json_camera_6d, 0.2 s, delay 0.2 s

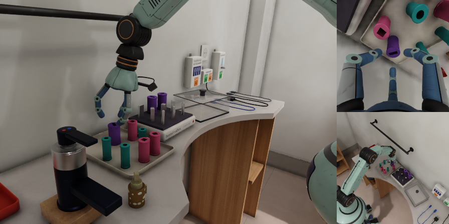R -163 12 717, -28 92 28, -33 18 -93, 56, tips 0 -36 147, 31 18 146, -31 18 147. Base. Camera 350, 4 -94 -33
{"arm": {"position": [-0.163, 0.012, 0.717], "rotation": [0.903, 0.349, -0.252, -0.329, 0.180, -0.927], "gripper": 0.056, "thumb": [0.000, -0.036, 0.147], "index": [0.031, 0.018, 0.146], "middle": [-0.031, 0.018, 0.147]}, "base": [0.000, 0.000, 0.000]}

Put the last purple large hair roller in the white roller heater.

{"arm": {"position": [-0.164, 0.043, 0.727], "rotation": [0.902, 0.349, -0.253, -0.329, 0.179, -0.927], "gripper": 0.044, "thumb": [0.000, -0.028, 0.147], "index": [0.025, 0.015, 0.146], "middle": [-0.025, 0.014, 0.147]}, "base": [0.000, 0.000, 0.000]}
